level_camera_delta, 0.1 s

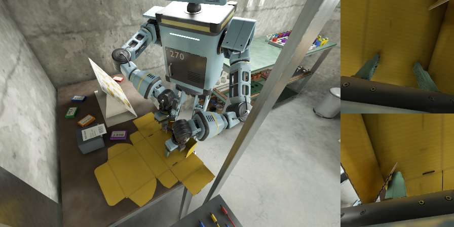R -23 688 596, -6 99 -11, -78 -11 -61, 0. L 31 702 459, -13 98 17, 80 0 59, 78. Base. Camera 719, 1 69 72, 100 -2 0

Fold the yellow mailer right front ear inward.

R522500496503500496500 L502512501500500500500
